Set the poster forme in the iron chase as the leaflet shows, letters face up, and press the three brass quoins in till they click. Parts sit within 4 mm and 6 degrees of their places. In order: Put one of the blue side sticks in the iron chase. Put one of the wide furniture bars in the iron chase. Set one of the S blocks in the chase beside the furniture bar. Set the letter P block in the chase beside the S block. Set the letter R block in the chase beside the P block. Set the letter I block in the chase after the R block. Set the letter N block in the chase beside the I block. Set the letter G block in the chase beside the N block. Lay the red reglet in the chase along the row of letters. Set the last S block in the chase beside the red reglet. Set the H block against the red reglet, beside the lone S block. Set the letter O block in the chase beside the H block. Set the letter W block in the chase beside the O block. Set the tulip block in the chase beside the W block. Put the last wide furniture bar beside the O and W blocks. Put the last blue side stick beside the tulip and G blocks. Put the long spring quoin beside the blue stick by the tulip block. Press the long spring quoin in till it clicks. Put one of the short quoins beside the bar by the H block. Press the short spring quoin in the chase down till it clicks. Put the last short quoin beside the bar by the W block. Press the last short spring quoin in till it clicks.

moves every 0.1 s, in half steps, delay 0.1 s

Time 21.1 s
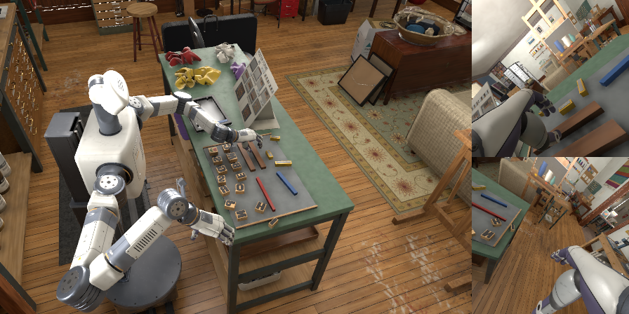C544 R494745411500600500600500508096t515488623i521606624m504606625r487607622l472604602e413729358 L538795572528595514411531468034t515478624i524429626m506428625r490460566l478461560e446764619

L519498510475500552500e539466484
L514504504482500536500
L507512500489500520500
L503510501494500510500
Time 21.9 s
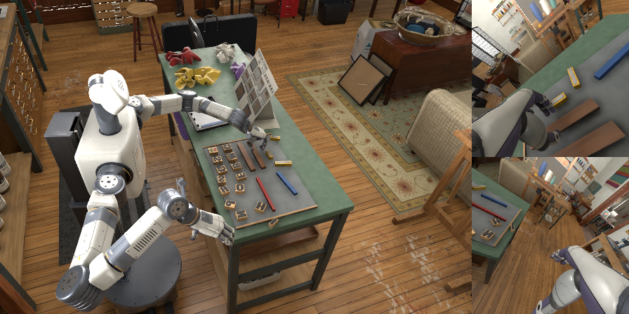C544 R494745411500600500600500508096t515488623i521606624m504606625r487607622l472604602e412728358 L540796573500600500406500466035t515478624i523429626m506428625r490460566l478461560e452760616

hold
hold
L496490500504500491500t500499500m500501500
L490482499507500480500
L485486497513500467500
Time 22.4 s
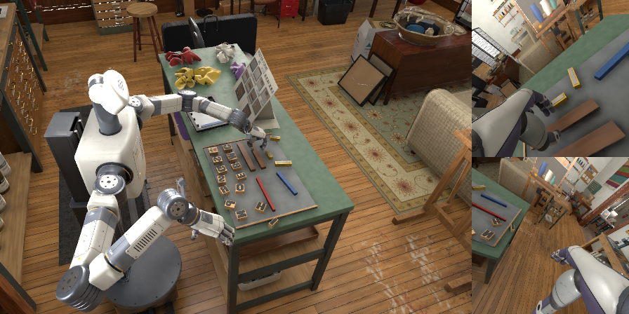C544 R495745411500600500600500508096t515488623i521606624m504606625r487607622l472604602e412728358 L540795573504600502406504466034t515478624i523429626m506429625r490460566l478461560e450760617

L483498494515500461500
L485510495512500470500
L493514495507500480500
L497512499
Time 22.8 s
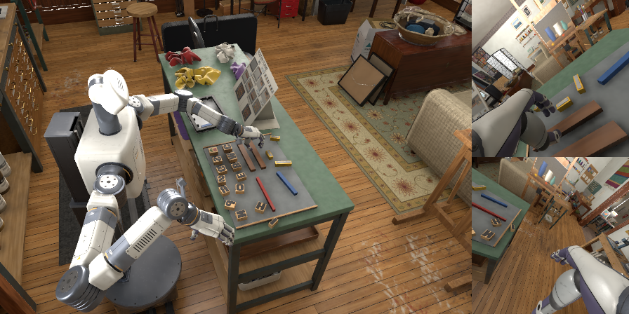C544 R494745411500600500600500508096t515488623i521606624m504606625r487607622l472604602e412728358 L538795572526596510410528467033t515477624i523429626m506429625r490460566l478461560e445764619

hold
hold
hold
L505512501497502506500
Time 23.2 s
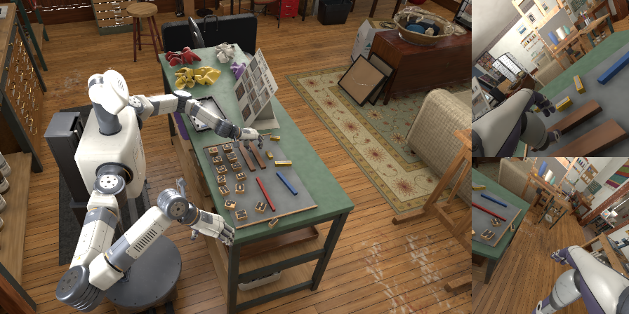C544 R494745411500600500600500508096t515488623i521606624m504606625r487607622l472604602e412728358 L538796572528595511410530467033t515477624i523429626m506429625r490460566l478461560e444764620

L508526502494502513500
L511536503494502513500
L509538504t500495500i500505500m500505500
L504528502
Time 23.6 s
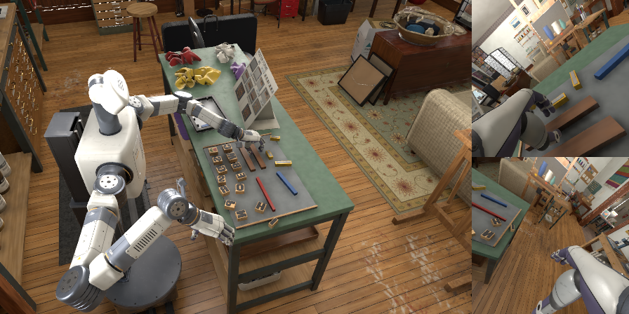C544 R494745411500600500600500508096t515488623i521606624m504606625r487607622l472604602e412728358 L539802573521597507408522468031t515476624i523430626m506431625r490460566l478461560e445765618

L500514500t500495500i500506500m500505500
Lt500496500i500506500m500505500
Lt500496500i500506500m500499500
L500502500t500497499i500502499m500501499
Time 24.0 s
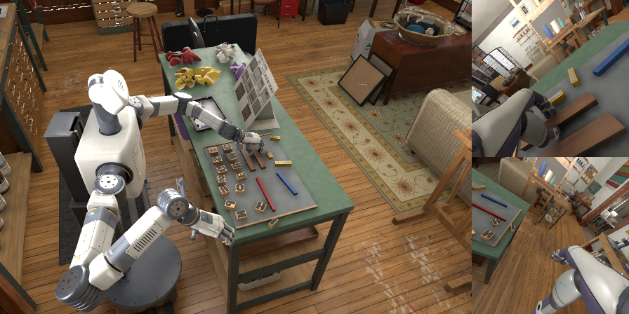C544 R494745411500600500600500508096t515488623i521606624m504606625r487607622l472604602e412728358 L539804573522597507408523467022t515472625i524436626m506434625r490460566l478461560e445766618

Lt501490497i499504498m500504498r500500498l501499498
Lt501484495i499508497m500508497r500500497
Lt501484495i499509497l501500497
Lt501486496r500500497l501500497
L500504500500500500500t501489497i499505499r500500497
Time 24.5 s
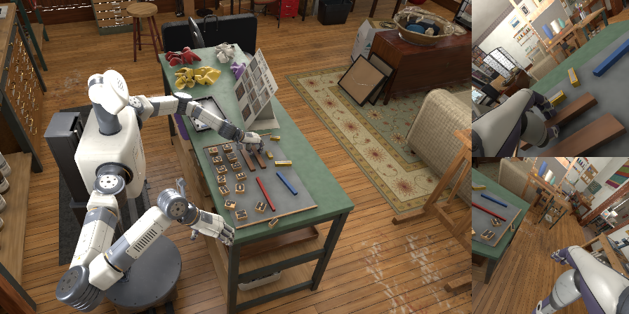C544 R494745411500600500600500508096t515488623i521606624m504606625r487607622l472604602e412728358 L539804573522597507408523468016t515468623i524438625m506436625r490460563l479461557e445766618

Lt501488497i499506499m499507498r500500497l500500498
Lt502487496m499508497r500500497l500500498
L503502501t501493498i500503499m500504498r500500499l500500499e504494502
L504498502t500501500i500500499m501500500r500500502l500500501
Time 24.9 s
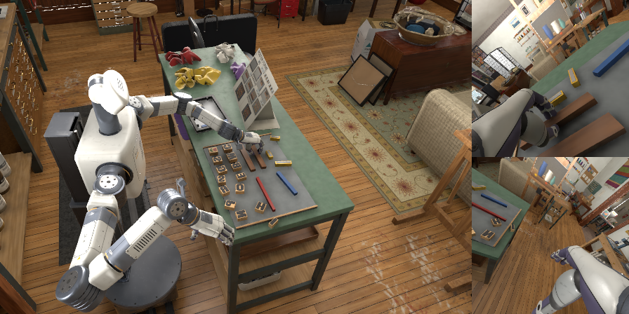C544 R494745411500600500600500508096t515488623i521606624m504606625r487607622l472604602e412728358 L539804572522597507408523468016t515468623i523438625m506436625r490460559l479461554e445766618

L506498503499500505500t500503500i500498500m500498500r500500502
L506498503497500511500t500504500i500496500m500496500
L505500501496500516500t500507500i500492500m500493500r500500501l501500502
L505502501493500520500t500507500i500491500m500495500r500500502l500500502
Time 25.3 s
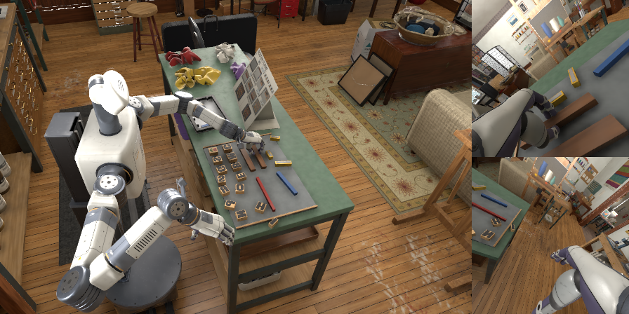C544 R494745411500600500600500508096t515488623i521606624m504606625r487607622l472604602e413729358 L540804573517598506407518467023t515472624i523435625m506433625r491460561l479461555e447764618

L507506500491500521500i500495500r499500503
L507506500491500521500t500502501l500500502
L504506500494500517500i500500501r500500502
Lr500500502l500500502
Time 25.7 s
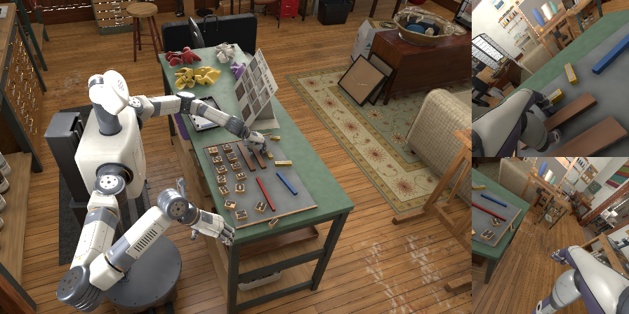C544 R494745411500600500600500508096t515488623i521606624m504606625r487607622l472604602e413729358 L541805573503600501406503467034t515478624i523428625m506429625r490460564l479461558e450763616

hold
hold
Lt500494500i500506500m500505500
hold
Lt500494500i500506500m500505500
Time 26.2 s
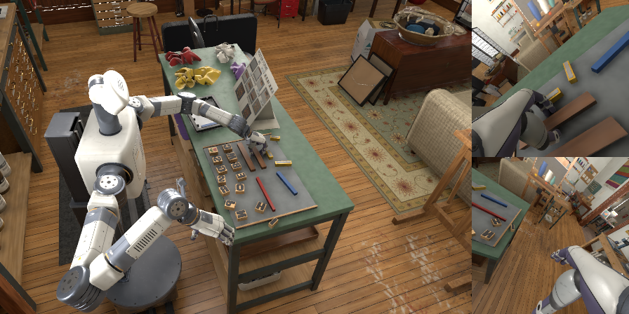C544 R494745411500600500600500508096t515488623i521606624m504606625r487607622l472604602e413729358 L541805573500600500406500467028t515474625i523431626m506431625r490460566l478461560e451763615

Lt500495500i500506500m500505500
Lt500500499i500502499m500505500
Lt501494498i500504499m500502499r500500499
Lt502486496i499506498m500504498r500500497l501500497
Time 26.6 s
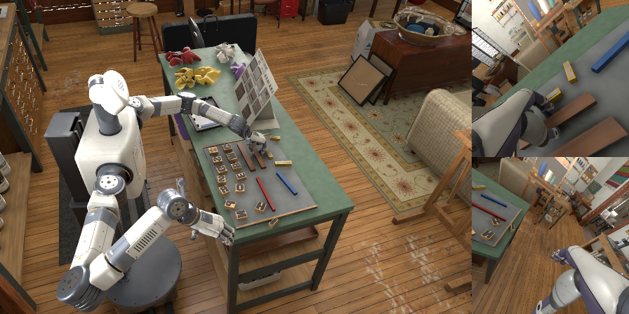C544 R494745411500600500600500508096t515488623i521606624m504606625r487607622l472604602e413729358 L541805573500600500406500467023t515473625i524435626m506436626r490460566l478461560e451763615

Lt502480494i499508498m500506497
Lt502482495r500500497
Li499509497m499507497r500500497l501500498
Ll501499498
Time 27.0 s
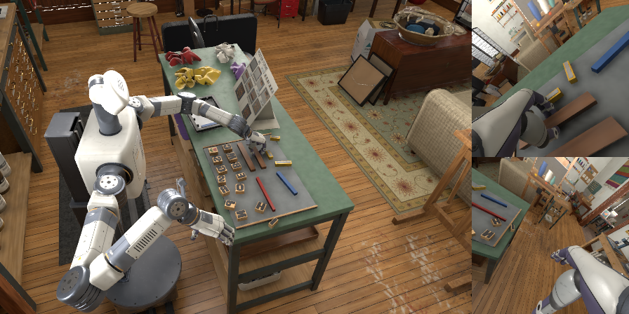C544 R494745411500600500600500508096t515488623i521606624m504606625r487607622l472604602e413729358 L541805573500600500406500467021t515471624i524436626m507435625r490460562l479461556e451763615

Lr500500497l500499498
hold
Lr500499497l500500498
hold
Lr500499498l500499498
hold
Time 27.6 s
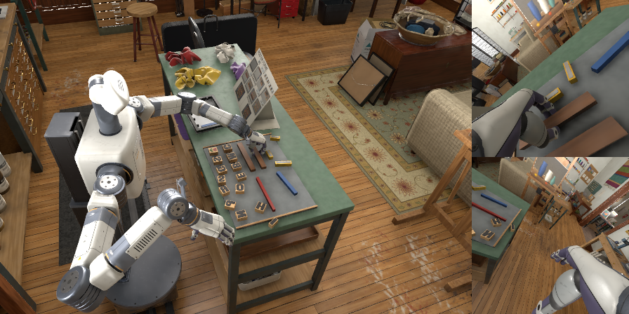C544 R494745411500600500600500508096t515488623i521606624m504606625r487607622l472604602e413729358 L541805573500600500406500467021t515471624i524436625m506435625r490459557l478459552e451763615

L500496500
L500472500r500499499l500499499
L497446506
L480430533500498500500
L457434565r499499499e454458552
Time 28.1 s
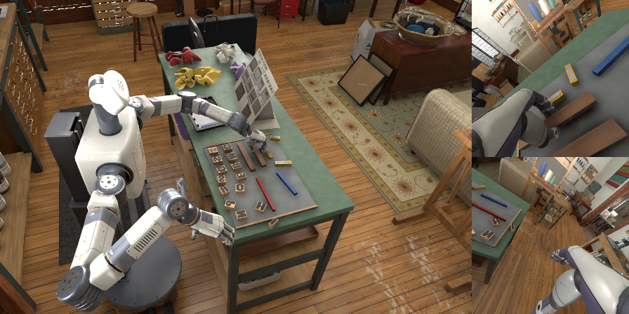C544 R495745411500600500600500508096t515488623i521606624m504606625r487607622l472604602e413729358 L540798574501600500406501467021t515471624i524436625m506435625r490458556l478458551e450760618

L434454594501498502500
L423480610500498500500
L418496617498496501500
L421498618
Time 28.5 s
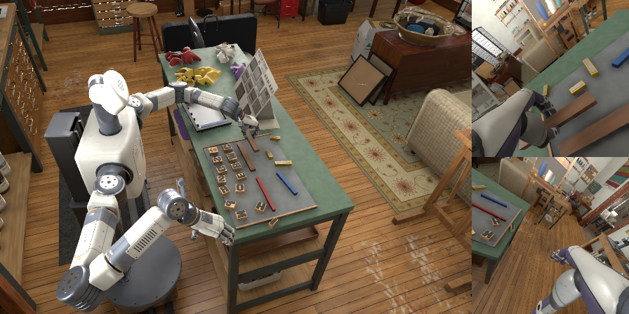C544 R494745411500600500600500508096t515488623i521606624m504606625r487607622l472604602e413729358 L527791593501600500406501465021t515471624i524436625m506435625r490457556l478458551e431752631

L420500616500498500500
L418500617501496502500
L418498617
L418498617500496500500
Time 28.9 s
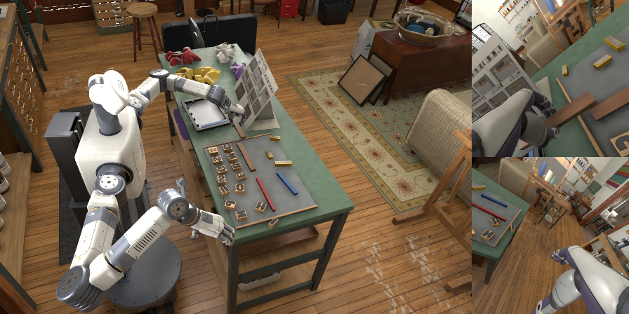C544 R494745411500600500600500508096t515488623i521606624m504606625r487607622l472604602e412729358 L511790616500600500407500463021t515471624i524436625m506435625r490457556l478458551e408741639

L419500619
L420500616500498500500
L421500615500498500500
L421504615500496500500e432444486
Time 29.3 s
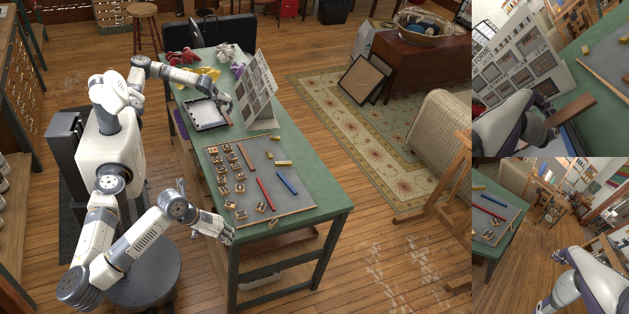C544 R494745411500600500600500508096t515488623i521606624m504606625r487607622l472604602e413729358 L495790640500600500408500461021t515471624i524436625m506435625r490457556l478458551e389725639

L431518600500496500500
L447532577
L470540543
L489536518
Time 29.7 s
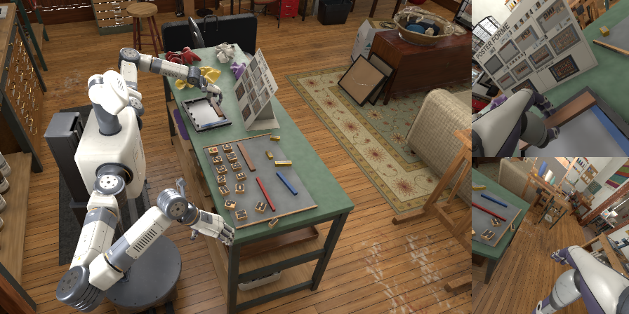C544 R494745411500600500600500508096t515488623i521606624m504606625r487607622l472604602e413729358 L482795658500600500409500460021t515471624i524436625m506435625r490457556l478458551e382719638

L500524500
L500512500
hold
hold
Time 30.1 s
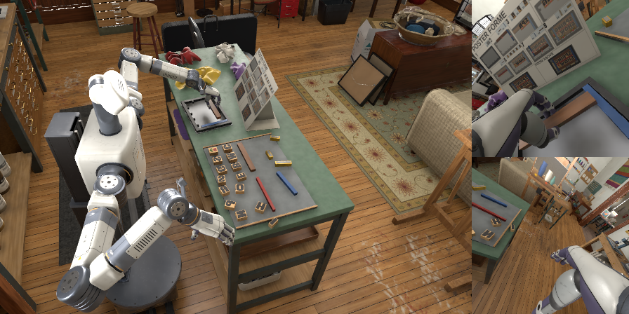C544 R494745411500600500600500508096t515488623i521606624m504606625r487607622l472604602e413729358 L481799659500600500409500460021t515471624i524436625m506435625r490457556l478458551e383720638

hold
L499506503500498500500
L498514504
L498528504
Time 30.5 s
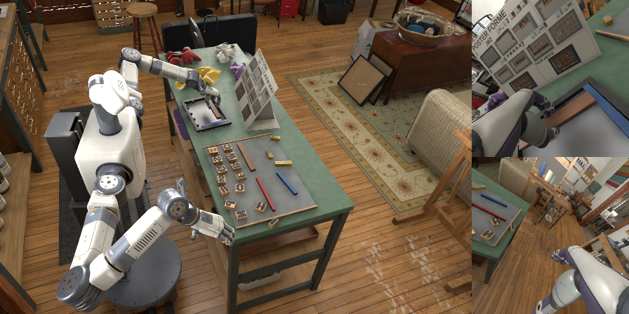C544 R494745411500600500600500508096t515488623i521606624m504606625r487607622l472604602e413729358 L481800660500600500409500459021t515471624i524436625m506435625r490457556l478458551e383720638

L500534500
L504530495
L507518492t501487497i499507499m500506498
L505508493t500496499i500502499m500502499
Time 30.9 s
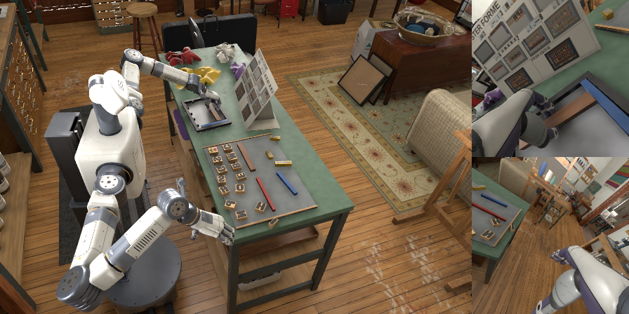C544 R494745411500600500600500508096t515488623i521606624m504606625r487607622l472604602e413729358 L482806659500600500409500459021t515471624i524436625m506435625r490457556l478458551e385722639

L501504495t500501500i500499500m500499500
Lt500503500i500497500m500497500
L500502500501500497500t500503500i500496500m500496500
L497498502506500487500
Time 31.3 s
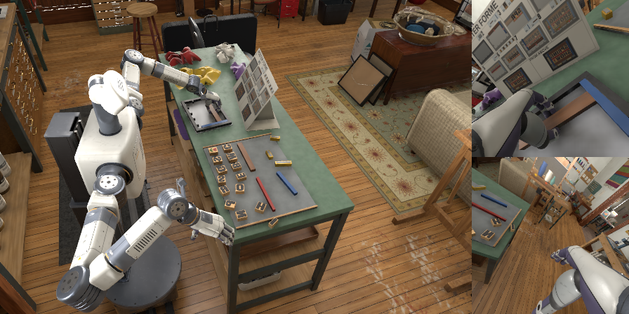C544 R494745411500600500600500508096t515488623i521606624m504606625r487607622l472604602e413729358 L482807659501600500409501459027t515474624i524433626m506432625r490457556l478458551e386722639

L493492500512500472500m500499500r500501502l500501501e468490493
L489490497515502466500r500503503l500500503e456506491
L491490496515502466500r500502506l501502505e448526491
L494496497512500470500m500499500l501503504e451536491
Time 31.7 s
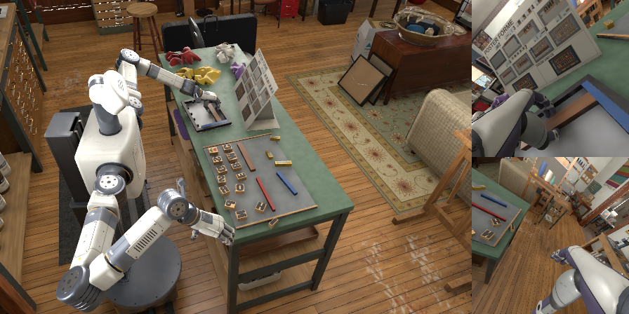C544 R494745411500600500600500508096t515488623i521606624m504606625r487607622l472604602e413729358 L481805659521597510411523460029t514475624i524431625m506431625r490460559l478459554e378723637

L500498496507500480500l501502503
Lr500500502l501501503
Lr500500502
Lr500500502
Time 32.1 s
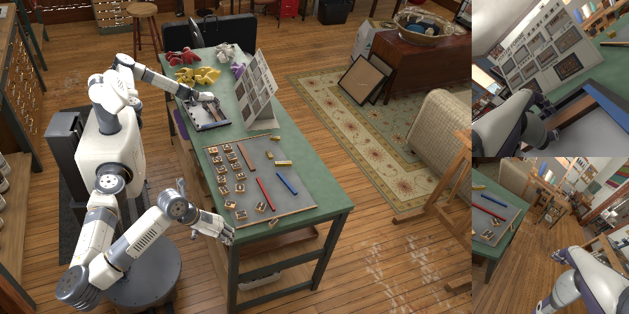C544 R494745411500600500600500508096t515488623i521606624m504606625r487607622l472604602e412728358 L481805658529595512414532461030t514475624i524431625m506430625r490460563l479461558e374727636

Lr500500502l500500501
L506500503
L517500506
L527500510r500500501
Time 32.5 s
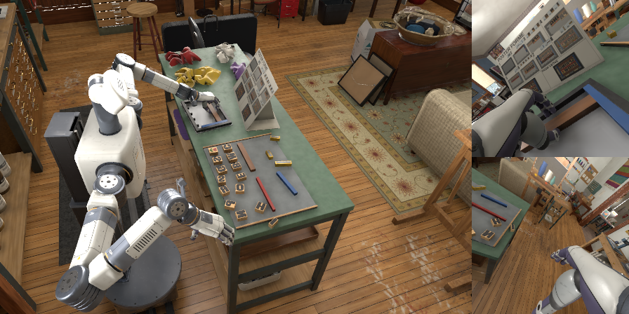C544 R494745411500600500600500508096t515488623i521606624m504606625r487607622l472604602e412728358 L483804659529595512414532461030t514475624i524431625m506430625r490460565l479461559e375727637

L529500511t501501500
L528500509
L527500510
L520500507
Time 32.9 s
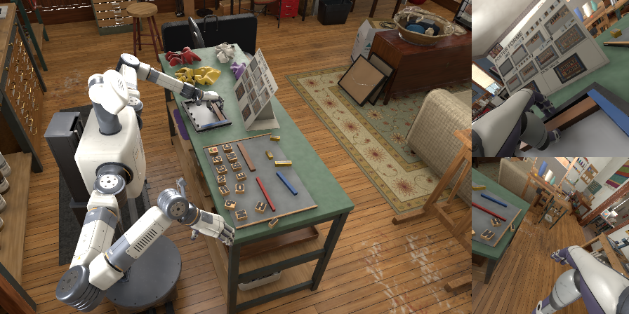C544 R494745411500600500600500508096t515488623i521606624m504606625r487607622l472604602e412728358 L488805661529595512413532461031t515477624i524431625m506430625r490460566l479461559e381728638

hold
Lt500499500
hold
Lt500498500
L500494500
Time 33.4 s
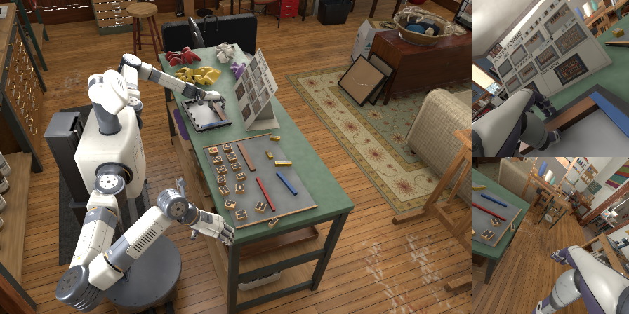C544 R494745411500600500600500508096t515488623i521606624m504606625r487607622l472604602e412728358 L489805661529595513413532461032t515477625i524431625m506430625r490460566l479461559e382728638

L496472498t500497500
L492452493500504500500t500500499i500497500m500498500
L493448483501514502500
L497454471499526503500t500503500
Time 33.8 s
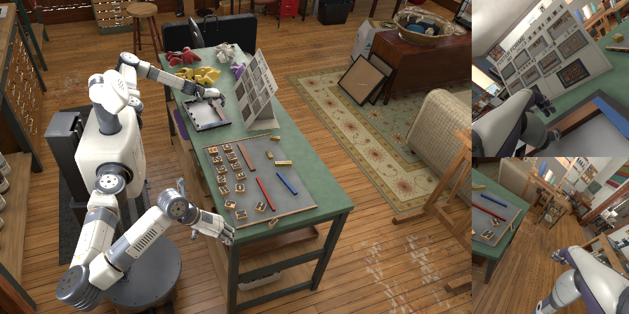C544 R494745411500600500600500508096t515488623i521606624m504606625r487607622l472604602e412728358 L488797660529595512412532465033t515477624i524429625m506429625r490460566l479461559e378724637

L501460467498532504500t500505500i500497500m500497500
L501472469498530504500i500496500m500496500e518430492
L502486476501524502500t500503500e530434492
L503492489503514498500e538438494
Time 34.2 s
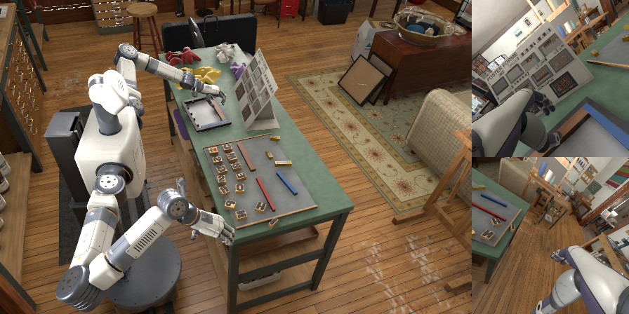C544 R494745411500600500600500508096t515488623i521606624m504606625r487607622l472604602e413729358 L488791654529596505406529483042t515481624i524425625m506425625r490460566l479461559e382712636

L503496489502514499500e547436489
L502502480498518501500e551442489
L501506474498520504500e545456490
L499504478498518504500e534468492
